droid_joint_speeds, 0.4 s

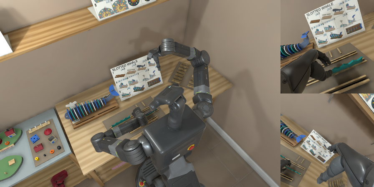R joints 112 38 -57 106 83 -115 63, 408 -159 516, 0 0 -100, 100 0 0, 96, tips 15 -12 123, 21 106 124, 4 106 125, -13 107 122, -28 104 102. L joints 54 26 -90 122 6 -83 103, 376 -27 75, 13 -30 -94, -99 -3 -13, 19, tips 15 -30 125, 24 -64 126, 6 -64 125, -10 -40 66, -21 -39 60. Torso joints 322. Base. Camera -329 355 1360, 54 -30 -79, -53 -85 -4

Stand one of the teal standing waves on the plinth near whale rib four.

[0.00, 0.00, 0.00, 0.00, 0.00, 0.00, 0.00, 0.00, 0.000, 0.000, 0.000, 0.000, 0.000, 0.000, 0.000, 0.000, 0.000, 0.000, 0.000, 0.000, 0.000, 0.000, 0.000, -0.02, 0.00, -0.01, -0.01, -0.02, 0.01, 0.01, 0.80, 0.000, 0.000, 0.000, 0.000, 0.000, 0.000, 0.000, 0.000, 0.000, 0.000, 0.000, 0.000, 0.000, 0.000, 0.000, 0.000, 0.000, 0.000, 0.000]
